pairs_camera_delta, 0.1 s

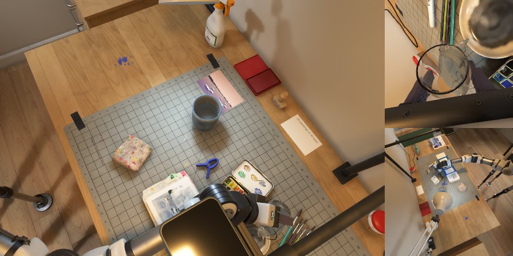R 219 239 701, 73 35 58, -65 12 75, 63. Camera 798, 5 -39 -92

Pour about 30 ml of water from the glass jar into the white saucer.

position x=+1 y=+1 z=-2 rotation rx=+3.0 ry=+1.3 rz=+2.3 grip=-10
